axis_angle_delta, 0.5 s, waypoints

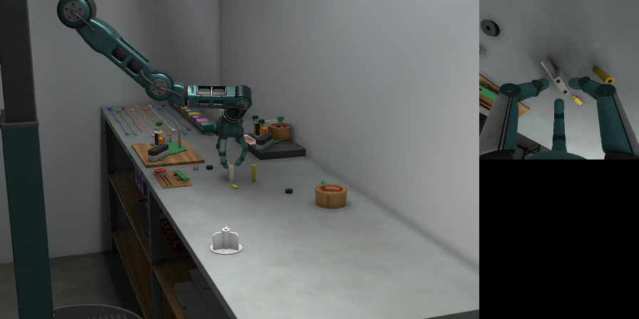R 546 -80 865, 0 0 -100, 33 -95 0, 38, tips 0 -28 152, 24 14 153, -24 14 153. Base. Camera -117 -2298 1526, 29 92 -27, 95 -30 0

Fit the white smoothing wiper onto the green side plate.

position: 0.0 0.0 -1.8; gripper: 3.8; thumb: 0.0 0.0 0.0; index: 0.0 0.0 0.0; middle: 0.0 0.0 0.0
